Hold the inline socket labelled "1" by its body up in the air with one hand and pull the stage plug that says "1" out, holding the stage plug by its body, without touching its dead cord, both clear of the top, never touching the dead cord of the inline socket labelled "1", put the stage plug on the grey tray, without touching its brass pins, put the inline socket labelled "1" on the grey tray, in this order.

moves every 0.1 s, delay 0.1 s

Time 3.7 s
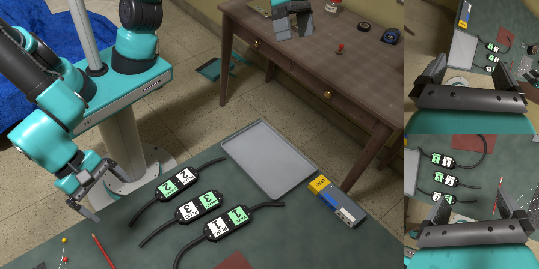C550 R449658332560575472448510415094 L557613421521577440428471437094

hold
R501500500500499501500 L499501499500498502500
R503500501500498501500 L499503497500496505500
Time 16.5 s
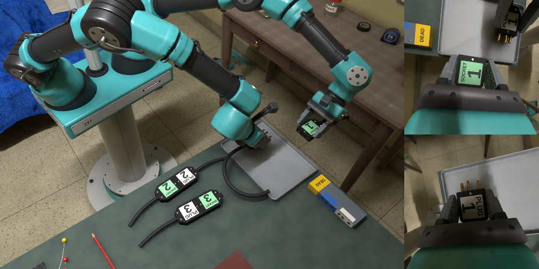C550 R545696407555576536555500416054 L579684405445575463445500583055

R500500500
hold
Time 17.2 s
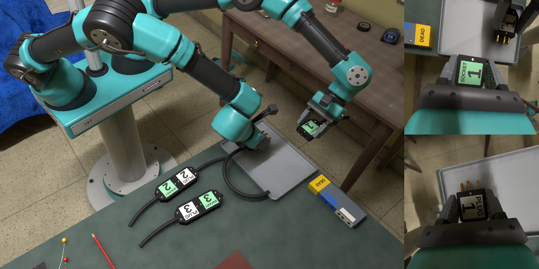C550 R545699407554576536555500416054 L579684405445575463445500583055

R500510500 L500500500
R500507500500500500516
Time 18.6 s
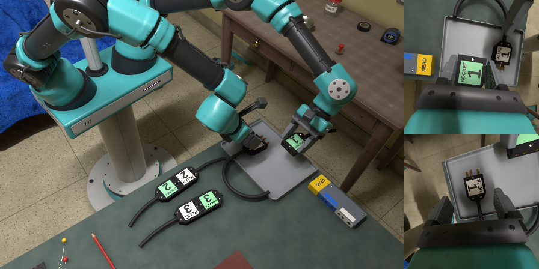C550 R532686402554578530549500413087 L562684389445575464445500583055

R462473488498508504504 L472518473
R469478490498506503500 L480521481
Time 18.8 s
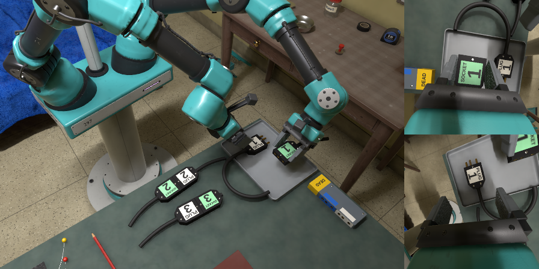C550 R524680400554580526543500410094 L556687383445575464445500583055

R479485493499504502500 L489519490
R490494497500502502500 L497511497
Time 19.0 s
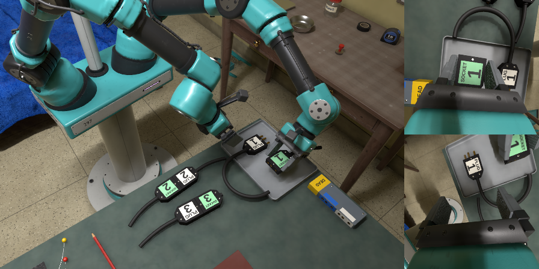C550 R518675398554581523540499408094 L552692379445575464445500583055

R497498499 L499503499
R500500500
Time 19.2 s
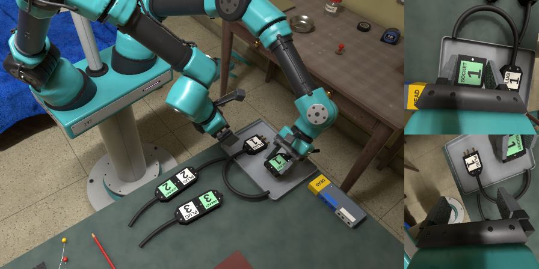C550 R516674397553582522539500408094 L551693379445575463445500583055

L500500500
L500501500
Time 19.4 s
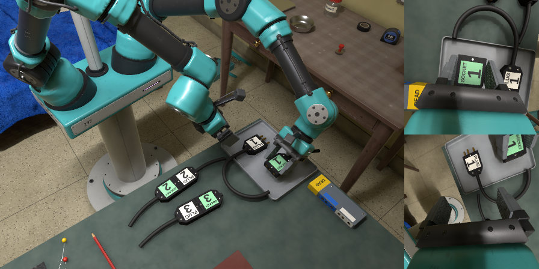C550 R516674397553582522539500408094 L551693379445575463445500583055

L500507500
L500513500
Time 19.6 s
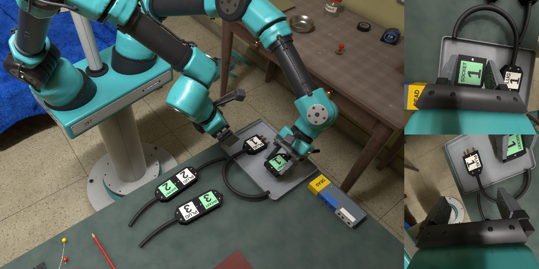C550 R516674397553582522539500408094 L551694379445575463445500583055

L500515500
L500513500
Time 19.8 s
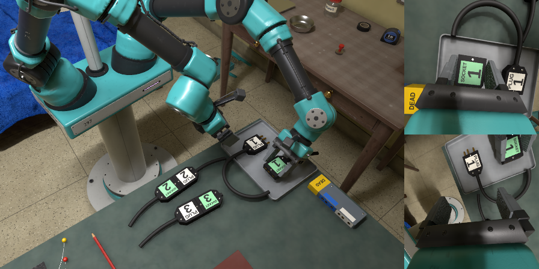C550 R516674397553582522539500408094 L551697379445575464445500583055

L500510501
L500508501500500499515
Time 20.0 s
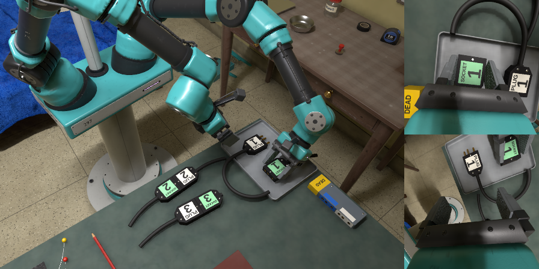C550 R516674397553582522539500408094 L551700379445575463445500583055

L501504500
hold
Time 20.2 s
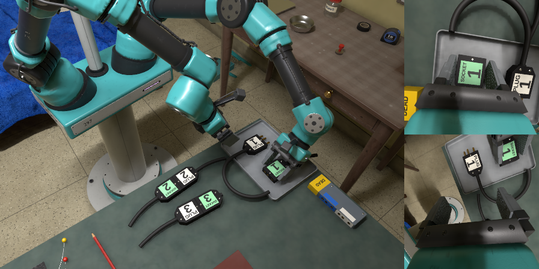C550 R516674397553582522539500408094 L551701379445575463445500583058

L500500500
hold
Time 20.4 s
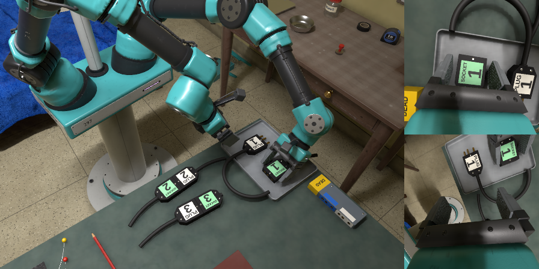C550 R516674397553582522539500408094 L551702379446576463445500583070

hold
L502491501
L504481503501500500504
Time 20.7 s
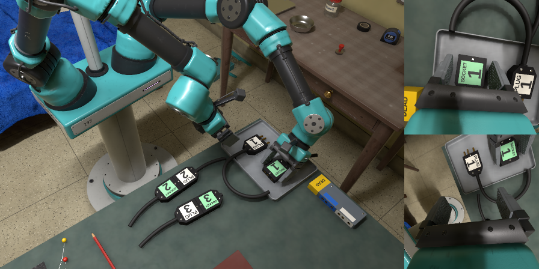C550 R516674397553582522539500408094 L551701379445575464445500583070

L507472507501498500500
L510467512501495499512
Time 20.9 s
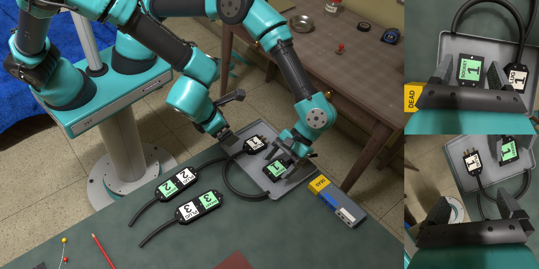C550 R516674397553582522539500408094 L552696380446576464445500583074

L514463519502491498500
L515465523503487497508
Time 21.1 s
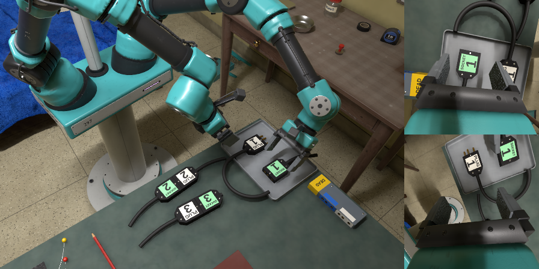C550 R516674397553582522539500408094 L555688383449577462440500580082

L515468524503486496500
L514471523503488496504
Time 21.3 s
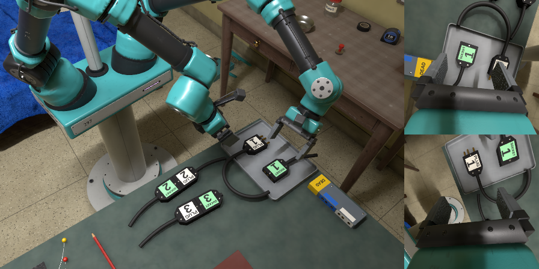C550 R516674397553582522539500408094 L558681388455579458432500573090

L511478518503490498500
L508484512502493498500
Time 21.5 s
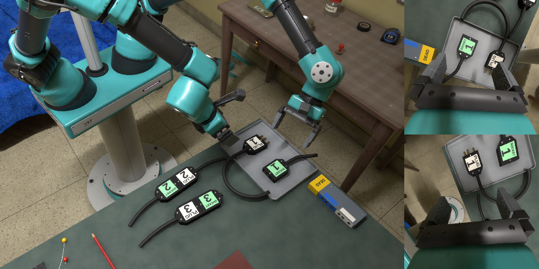C550 R516674397553582522539500408094 L561676392459580457427500569094

L504493505501497499500
L501497502
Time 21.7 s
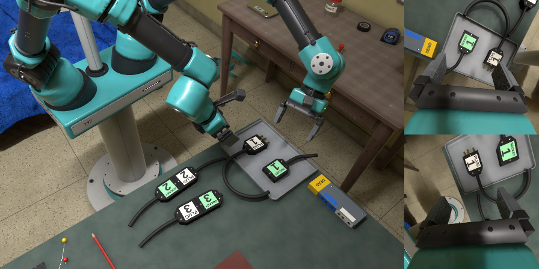C550 R516674397553582522539500408094 L563672395463582456423500564094

L500500500
hold
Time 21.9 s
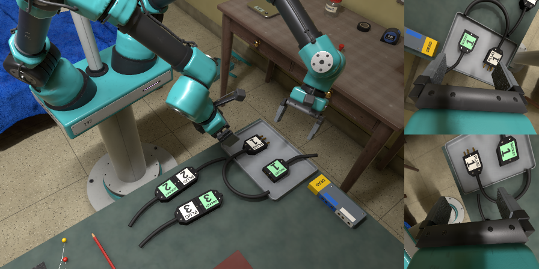C550 R516674397553582522539500408094 L563672395463582456423500564094

hold
L500500500
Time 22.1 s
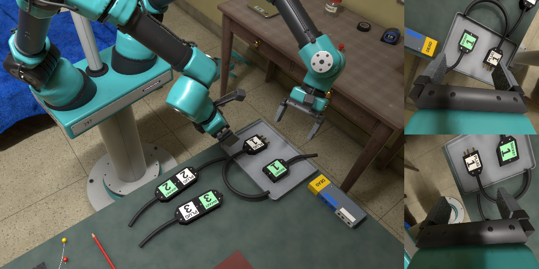C550 R516674397553582522539500408094 L563672395463582456423500564094

hold
hold
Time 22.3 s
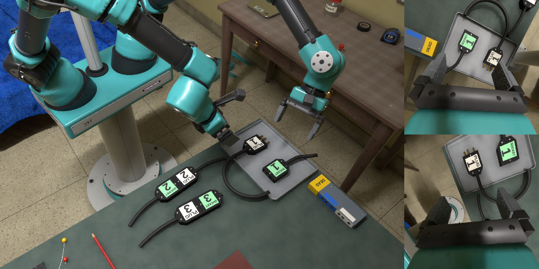C550 R516674397553582522539500408094 L563672395463582456423500564094

hold
hold
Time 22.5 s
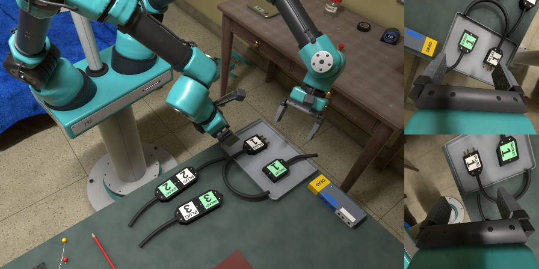C550 R516674397553582522539500408094 L563672395463582456423500564094

done
